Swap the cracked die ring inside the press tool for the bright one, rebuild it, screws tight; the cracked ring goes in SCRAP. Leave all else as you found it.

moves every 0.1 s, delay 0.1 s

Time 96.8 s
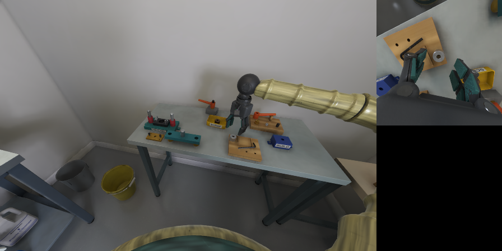C538 R566607380500600500438500578056e664555311

R501522499
R500519499
R499515499
R499512500
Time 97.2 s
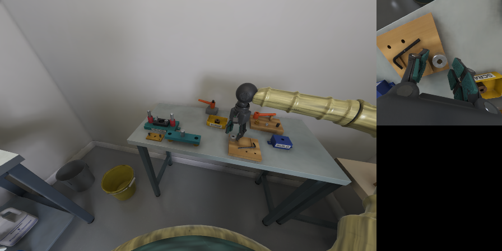C538 R566616379500600500438500578056e664557311

R500510500
R500506499
hold
R499500500
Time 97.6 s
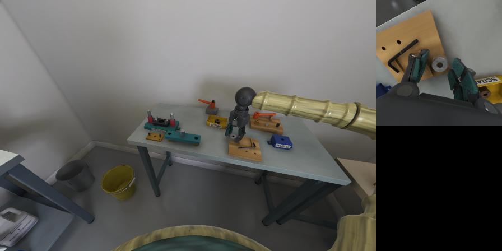C538 R566619379500600500438500578056e664558310

R499499500500500500460
R499499500500500500460
R500500500500500500460
R500500500500500500460
R500500500500500500490
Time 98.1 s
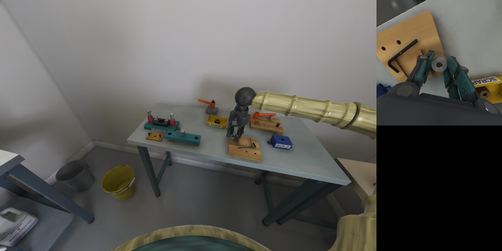C538 R566619379500600500438500578033e664558311

R499500500500500500490
R499500500500500500490
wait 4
R500494499
R500486499e500498499
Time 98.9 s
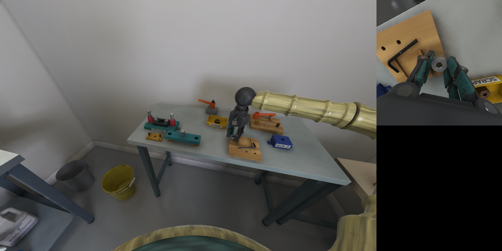C538 R566618379500600500438500578033e664558310

R499477500e499496500
R499472500e499494500
R499474500
R499480500
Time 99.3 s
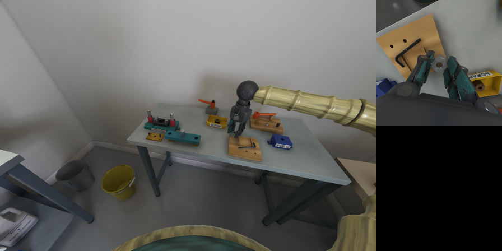C538 R566608379500600500438500578033e664556310

R499489500
hold
hold
hold
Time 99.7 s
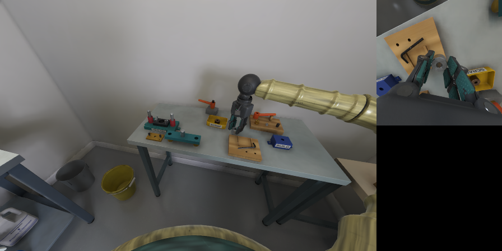C538 R566605379500600500438500578033e664555310

R499489500503502501500
R498478501506504502500
R490468503510506503500
R480465507514508503500
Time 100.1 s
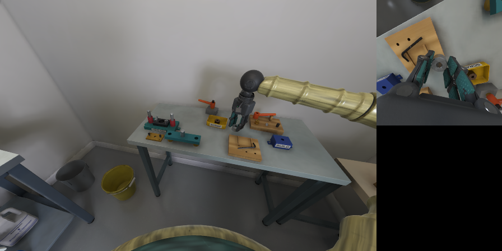C538 R564597380497600509442491581033e664552308

R466473512515509504500
R455484516515509505500
R450492518515508504500e477489527
R448495518514508504500e474490530
